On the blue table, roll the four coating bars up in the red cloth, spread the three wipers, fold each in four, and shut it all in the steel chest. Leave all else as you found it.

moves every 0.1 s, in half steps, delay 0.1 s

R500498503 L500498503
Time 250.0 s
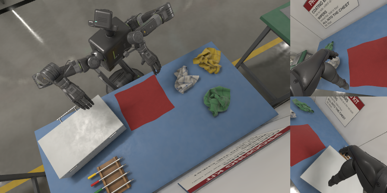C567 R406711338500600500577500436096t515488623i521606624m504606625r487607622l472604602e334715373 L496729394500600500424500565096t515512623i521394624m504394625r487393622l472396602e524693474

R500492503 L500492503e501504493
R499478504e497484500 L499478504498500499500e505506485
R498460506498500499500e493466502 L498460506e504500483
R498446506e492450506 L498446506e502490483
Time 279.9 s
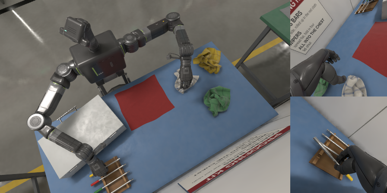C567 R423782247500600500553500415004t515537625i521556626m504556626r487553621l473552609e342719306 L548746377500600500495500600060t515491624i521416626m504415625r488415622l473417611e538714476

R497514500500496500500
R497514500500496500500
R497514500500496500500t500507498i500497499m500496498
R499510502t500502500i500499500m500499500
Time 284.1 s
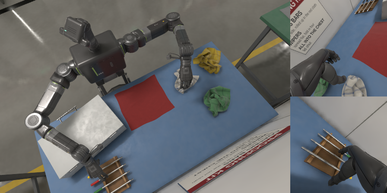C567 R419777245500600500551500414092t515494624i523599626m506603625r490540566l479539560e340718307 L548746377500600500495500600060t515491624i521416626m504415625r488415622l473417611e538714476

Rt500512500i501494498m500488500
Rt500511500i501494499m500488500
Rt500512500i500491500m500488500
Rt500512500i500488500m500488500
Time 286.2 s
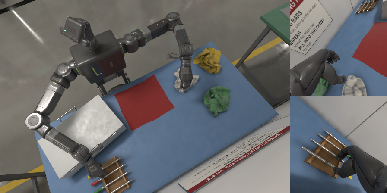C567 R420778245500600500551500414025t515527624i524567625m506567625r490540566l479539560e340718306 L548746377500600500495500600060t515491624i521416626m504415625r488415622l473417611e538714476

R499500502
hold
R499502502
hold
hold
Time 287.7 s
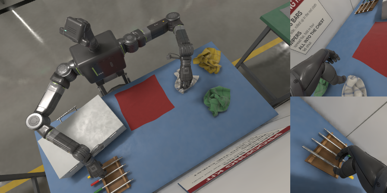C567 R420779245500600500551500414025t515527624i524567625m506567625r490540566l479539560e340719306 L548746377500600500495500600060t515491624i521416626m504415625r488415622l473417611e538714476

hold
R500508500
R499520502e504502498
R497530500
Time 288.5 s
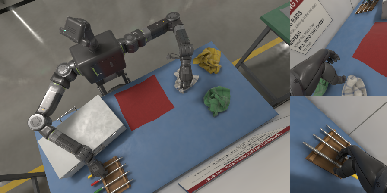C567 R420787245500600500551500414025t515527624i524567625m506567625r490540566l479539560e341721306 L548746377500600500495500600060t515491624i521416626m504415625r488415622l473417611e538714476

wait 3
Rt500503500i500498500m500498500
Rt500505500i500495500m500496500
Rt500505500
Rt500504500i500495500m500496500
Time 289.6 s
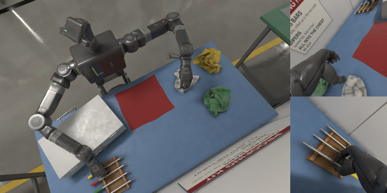C567 R420787245500600500551500414009t515534625i524557625m506559625r490540566l479539560e341721306 L548746377500600500495500600060t515491624i521416626m504415625r488415622l473417611e538714476

Rt500499500i500495500m500496501
Rm500495500
Rt500502499i500498499
Rt500508498i499497498m500498498r500500499l500500499
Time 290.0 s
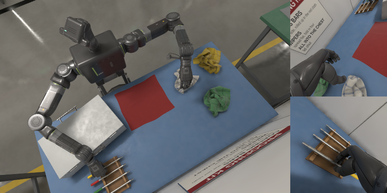C567 R420786245500600500551500414007t515532625i524554626m506554626r490540566l479539560e341721306 L548746377500600500495500600060t515491624i521416626m504415625r488415622l473417611e538714476

Rt501513496i499495498m500496497r500500497l500500497
Rt501516495i498493498m499495497
Rm499494497r500500497l501500497
Ri498492497r500500497
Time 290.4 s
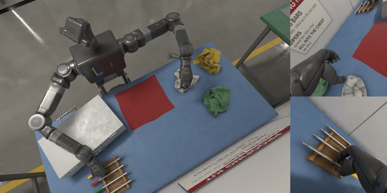C567 R420787245500600500551500414004t515535624i524554626m506554625r490540563l479539557e341721306 L548746377500600500495500600060t515491624i521416626m504415625r488415622l473417611e538714476

Rr500500497l501500498
Rr500500497l500500498
hold
Rr500501497l500500498
hold
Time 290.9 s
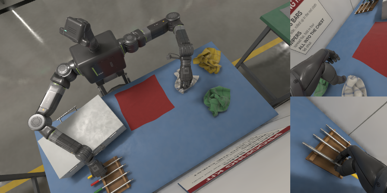C567 R420787245500600500551500414004t515535624i524553626m506554625r490540559l479540554e341721306 L548746377500600500495500600060t515491624i521416626m504415625r488415622l473417611e538714476

hold
Rr499501499l500501499
hold
hold
Rr500501499l500501499
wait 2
R500496500
hold
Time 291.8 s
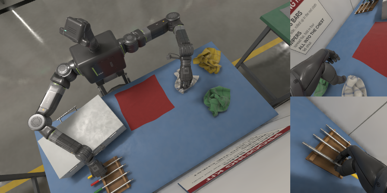C567 R420787245500600500551500414004t515535624i524553626m506554625r490542556l478541551e341721306 L548746377500600500495500600060t515491624i521416626m504415625r488415622l473417611e538714476

hold
R499490502
R499484502
R499480502
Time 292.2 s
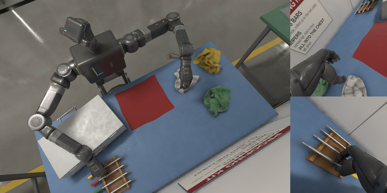C567 R420785245500600500551500414004t514535624i524553625m506554625r490542556l478541551e341721306 L548746377500600500495500600060t515491624i521416626m504415625r488415622l473417611e538714476

R499480502
R497480500
R497480500
R499480502
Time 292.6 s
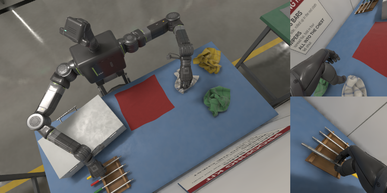C567 R420782245500600500551500414004t514535624i524553625m506554625r490542556l478541551e340719306 L548746377500600500495500600060t515491624i521416626m504415625r488415622l473417611e538714476

R499482502
R498488499
R498494499
hold
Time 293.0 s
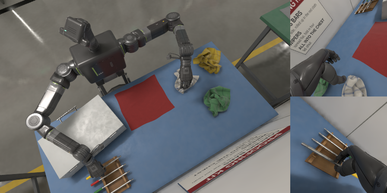C567 R420779245500600500551500414004t514535624i524553625m506554625r490542556l478541551e340719306 L548746377500600500495500600060t515491624i521416626m504415625r488415622l473417611e538714476

hold
R512488510
R524478521
R533472526
R535474527e515484495
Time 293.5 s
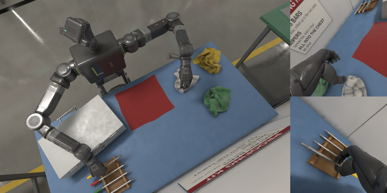C567 R423777247500600500551500414004t514535624i524553625m506554625r490542556l478541551e342718306 L548746377500600500495500600060t515491624i521416626m504415625r488415622l473417611e538714476

R539476528e518484494
R542480531e525488492
R549484535e528492492
R554490539e538494490
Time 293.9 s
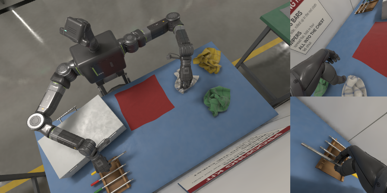C567 R432773253500600500551500414004t514535624i524553625m506554625r490542556l478541551e347715304 L548746377500600499495500600060t515491624i521416626m504415625r488415622l473417611e538714476

R560494544500502500500
R564494548
R568498550
R568498550
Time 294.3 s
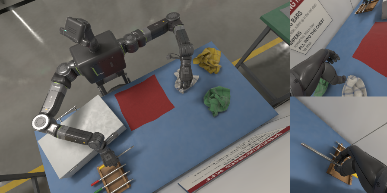C567 R445772262500600499550500414004t514535624i524553625m506554625r490542556l478541551e356715302 L548746377500600500495500600060t515491624i521416626m504415625r488415622l473417611e538714476

R568498550e561496494
R566496549500502500500e564494497
R567496548e564496500 L497496500
R569498549e567500502
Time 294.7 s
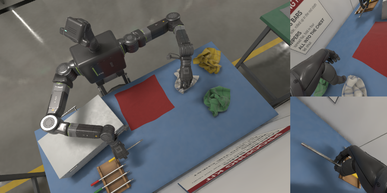C567 R459772273500600500550500413004t514535624i524553625m506554625r490542556l478541551e369714301 L548746377500600500495500600060t515491624i521416626m504415625r488415622l473417611e538714476

R566498549e566500504
R568496550t503514496i498492497r500501499e570500508
R566496552e570500510
R565496553498502499500e572500515
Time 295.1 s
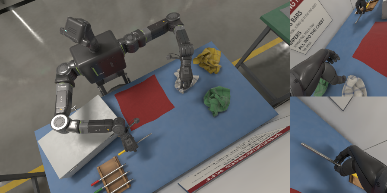C567 R474772283500600500550500413004t515535624i524553625m506554625r490543556l478541551e383714303 L548746377500600500495500600060t515491624i521416626m504415625r488415622l473417611e538714476

R559500557e568502516
R554500560e561502518
R546502566501502498500e555502519
R538502572
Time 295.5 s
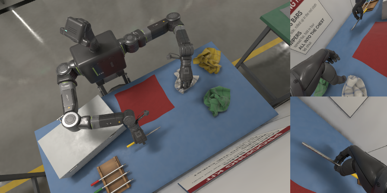C567 R486772295500600499549499413004t515535624i524553626m506554625r490543556l478541551e396715306 L548746377500600500495500600060t515491624i521416626m504415625r488415622l473417611e538714476

R530504579500502500500
R525504585500502500500
R521506586500502500500
R518506587500502500500e547502525
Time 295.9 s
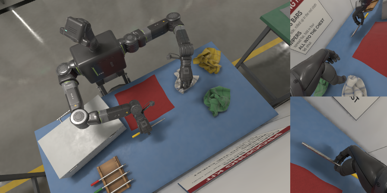C567 R493774311500600500547500412004t515535624i524553626m506554625r490543556l478541551e405716310 L548746377500600500495500600060t515491624i521416626m504415625r488415622l473417611e538714476

R512508584500502500500m500495498e544502525
R504508580500502500500e539520523
R493512576e528546519
R487514570e521560518
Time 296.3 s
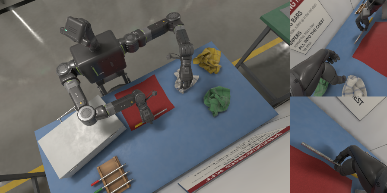C567 R495776328500600499546499411004t515535624i524553626m506555626r490543556l478541551e412721315 L548746377499600500495500600060t515491624i521416626m504415625r488415622l473417611e538715476

R479514567500502500500e517548517
R475516566e515530516
R472516560e514518515
R472518557e512518513
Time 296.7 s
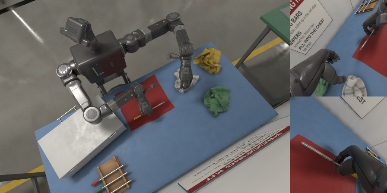C567 R491779341500600499545499411004t515535624i524553626m506555626r490543556l478541551e415728317 L548746377500600499495501600060t515491624i521416626m504415625r488415622l473417611e538714476

R472518550e514514512
R476518543e512518513
R481518531e509522513
R488516524e505528512
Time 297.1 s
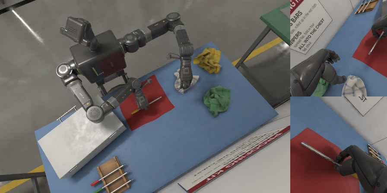C567 R486784351500600499545499411004t515535624i524553626m506555626r490543556l478541551e417732320 L548746377500600499495501600060t515491624i521416626m504415625r488415622l473417611e538714476

R491518513e502530510
R495516506e501528508
R497518500
R497516500
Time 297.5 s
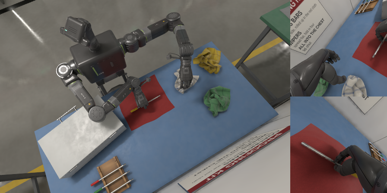C567 R485788354500600499545499411004t515535624i524553626m506555626r490543556l478541551e416738321 L548746377500600499495500600060t515491624i521416626m504415625r488415622l473417611e538714476

R497510500
hold
hold
R498498499t501510497i499494498m500495498
Rt500503499i500498499m500498499
